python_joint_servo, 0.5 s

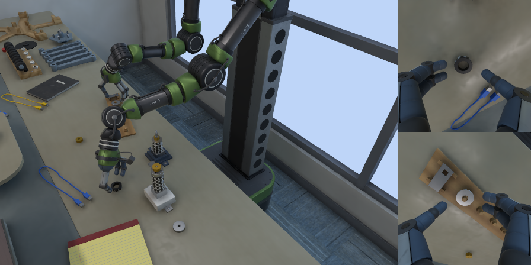R joints 0 -3 103 -32 -76 -124, 485 -280 47, 0 0 -100, -58 82 0, 63, tips 0 -41 139, 12 40 140, -12 39 141. L joints -8 33 51 -34 -59 -121, 701 191 33, 0 0 -100, 77 64 0, 61, tips 0 39 138, 12 -38 139, -12 -38 139. Torso joints 636. Base. Camera 908 947 848, -46 -62 -63, -81 59 1
right.servo_j([0.007, -0.055, 1.793, -0.565, -1.322, -2.168])
right.gripper.move(0.063)
right.move_thumb(0.000, -0.041, 0.139)
right.move_index(0.012, 0.040, 0.140)
right.move_middle(-0.012, 0.039, 0.141)
left.servo_j([-0.133, 0.573, 0.886, -0.588, -1.029, -2.114])
left.gripper.move(0.061)
left.move_thumb(0.000, 0.039, 0.138)
left.move_index(0.012, -0.038, 0.139)
left.move_middle(-0.012, -0.038, 0.139)
torso.move(0.636)
base.move(0.000, 0.000, 0.000)

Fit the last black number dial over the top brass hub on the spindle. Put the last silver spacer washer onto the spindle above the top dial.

right.servo_j([0.003, -0.051, 1.742, -0.573, -1.284, -2.139])
right.gripper.move(0.053)
right.move_thumb(0.000, -0.036, 0.132)
right.move_index(0.012, 0.035, 0.133)
right.move_middle(-0.012, 0.034, 0.134)
left.servo_j([-0.134, 0.583, 0.819, -0.608, -0.984, -2.075])
left.gripper.move(0.050)
left.move_thumb(0.000, 0.034, 0.131)
left.move_index(0.012, -0.033, 0.132)
left.move_middle(-0.012, -0.033, 0.132)
